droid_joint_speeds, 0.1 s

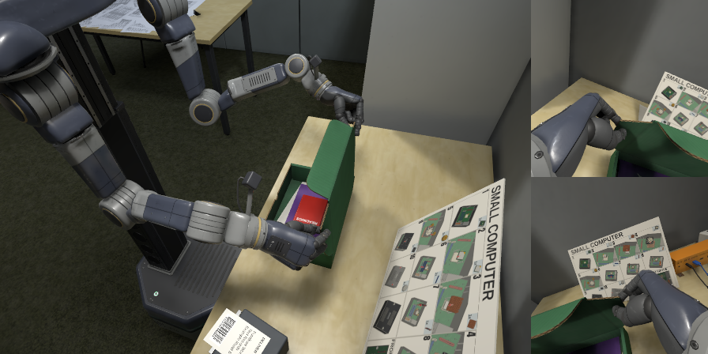R joints 10 17 1 91 34 -54 30, 611 -167 198, 38 73 -56, 89 -46 1, 0, tips 13 39 124, 17 51 126, 6 44 64, -10 41 57, -22 41 51. L joints -17 20 35 91 31 -58 22, 611 165 198, 39 -73 -56, -89 -47 0, 0, tips 13 -39 123, 17 -51 126, 6 -43 65, -10 -41 57, -21 -40 52. Torso joints 661. Base. Camera 688 -553 786, -30 62 -73, 93 35 -9

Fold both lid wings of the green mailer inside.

[-0.41, -0.31, -0.02, 0.35, -1.18, 0.42, 1.25, 1.00, 0.000, 0.000, 0.000, 0.000, 0.000, 0.000, 0.000, 0.000, 0.000, 0.000, 0.000, 0.000, 0.000, 0.000, 0.000, -0.55, -0.33, 0.02, 0.35, -0.95, 0.52, 1.29, 1.00, 0.013, -0.001, 0.008, 0.000, 0.000, 0.000, 0.000, 0.000, 0.000, 0.000, 0.000, 0.000, -0.004, -0.010, -0.007, 0.000, 0.000, 0.000, 0.00]
